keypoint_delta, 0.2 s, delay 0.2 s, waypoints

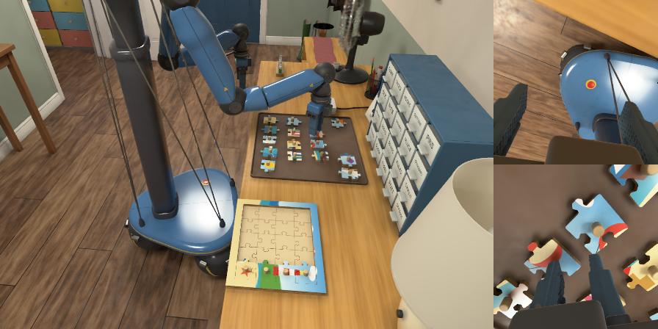R 261 701 1043, 0 100 -1, -62 -1 -78, 28. L -23 697 1434, 0 100 0, 13 0 -99, 94. Base. Camera 750, 0 64 77, 100 0 0

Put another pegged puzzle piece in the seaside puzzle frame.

R512504525503499502501500504 L500499500500501500500500500 B500500500
